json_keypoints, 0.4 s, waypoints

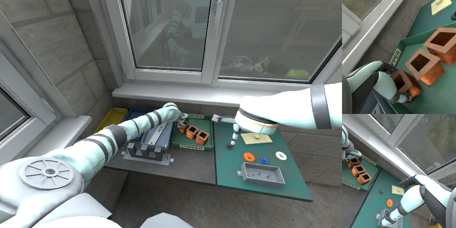R 462 6 303, 0 0 -100, 100 0 0, 81, tips 13 -10 103, 18 89 104, 3 90 105. L 613 269 48, 0 0 -100, -99 17 0, 49, tips 13 -9 105, 17 -70 105, 4 -71 105. Base. Camera 100 43 683, 62 37 -69, 49 -87 -3
{"right": {"points": [462.4, 5.7, 422.9, 412.2, 5.7, 302.9, 512.8, 5.6, 303.0], "thumb": [12.6, -10.3, 103.3], "index": [17.8, 89.0, 104.3], "middle": [3.4, 89.6, 105.3]}, "left": {"points": [612.6, 269.2, 168.3, 578.9, 274.7, 48.2, 646.9, 263.1, 48.4], "thumb": [12.8, -9.0, 104.6], "index": [17.1, -70.4, 105.3], "middle": [3.6, -70.9, 105.1]}, "base": [0.0, 0.0, 0.000]}

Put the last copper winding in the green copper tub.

{"right": {"points": [462.2, 5.5, 423.0, 412.2, 5.6, 302.9, 512.8, 5.5, 303.1]}, "left": {"points": [612.0, 269.1, 167.3, 575.0, 275.0, 47.2, 649.6, 262.3, 47.4], "thumb": [12.7, -4.8, 104.6], "index": [17.3, -74.2, 105.4], "middle": [3.4, -74.4, 105.3]}}
